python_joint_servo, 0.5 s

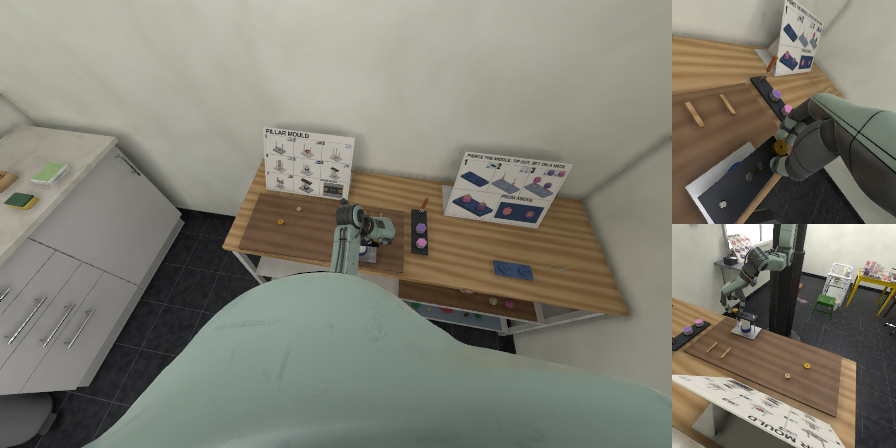R joints 18 5 101 -34 -90 63, 497 -245 149, -1 0 -100, 7 -100 0, 33, tips 19 30 149, 31 82 150, 8 82 150, -13 49 79. Torso joints 834. Camera 97 -13 979, 51 -10 -86, -19 -98 0
arm.servo_j([0.309, 0.080, 1.758, -0.592, -1.572, 1.106])
arm.gripper.move(0.033)
arm.move_thumb(0.019, 0.030, 0.149)
arm.move_index(0.031, 0.082, 0.150)
arm.move_middle(0.008, 0.082, 0.150)
arm.move_ring(-0.013, 0.049, 0.079)
torso.move(0.834)

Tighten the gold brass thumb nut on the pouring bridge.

arm.servo_j([0.393, -0.004, 1.853, -0.422, -1.360, 0.715])
arm.move_thumb(0.020, 0.030, 0.149)
